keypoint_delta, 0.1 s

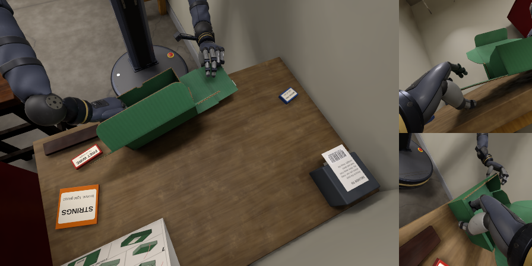R -217 601 286, 18 97 -14, 65 -1 76, 9, tips 17 33 124, 23 61 125, 7 54 124, -10 44 55, -22 42 51. L 56 565 448, 8 41 -91, -11 91 40, 73, tips 15 -3 124, 24 -91 125, 6 -91 125, -10 -40 66, -21 -39 60. Base. Camera 631, 4 92 39, 100 -5 0

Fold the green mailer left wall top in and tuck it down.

R499500500493499493504499506t500495500i501506500m500507500r500500502l500500501 L500503499499505502500496499t500501500i500500500m500500500r500500500l500500500 B500500500
